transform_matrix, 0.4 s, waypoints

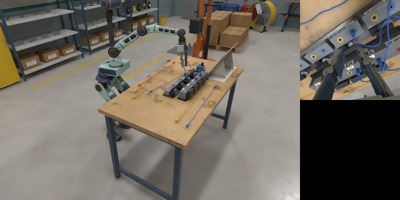R 723 68 168, 20 -12 -97, 49 87 -1, 29. Base. Camera 1184 -1739 944, -35 77 -53, 92 40 -2
matrix: -0.849 0.491 0.195 0.723 0.477 0.871 -0.119 0.068 -0.228 -0.008 -0.974 0.168; gripper: 0.029
base: 0.000 0.000 0.000

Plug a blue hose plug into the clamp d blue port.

matrix: -0.700 0.708 -0.092 0.643 0.704 0.706 0.083 0.151 0.124 -0.006 -0.992 0.174
